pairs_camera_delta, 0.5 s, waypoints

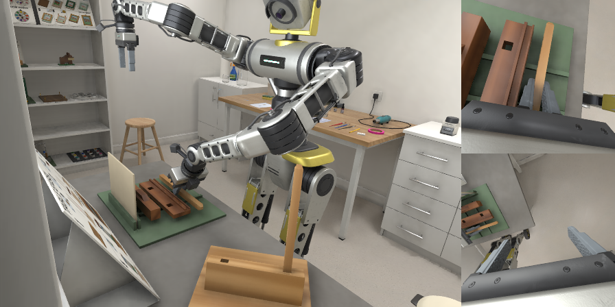R -394 -333 1203, -5 93 35, -54 -32 77, 110. L -169 121 1039, -40 59 70, 78 -18 60, 15. Base. Camera 525, 5 -93 -35

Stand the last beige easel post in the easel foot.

R: position x=+0 y=+0 z=+0 | L: position x=+2 y=-36 z=-14 rotation rx=-0.1 ry=-0.1 rz=+0.0 grip=-8
